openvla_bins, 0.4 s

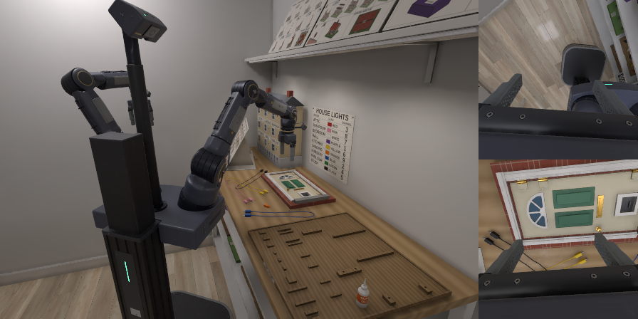R 250 -22 1357, 3 95 33, 26 31 -92, 110. L -511 -191 1363, 3 95 32, 94 8 -34, 110. Base. Camera 1471, -3 -95 -32

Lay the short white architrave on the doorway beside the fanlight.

128 128 127 128 128 128 255 128 128 128 128 128 128 255 128 128 128
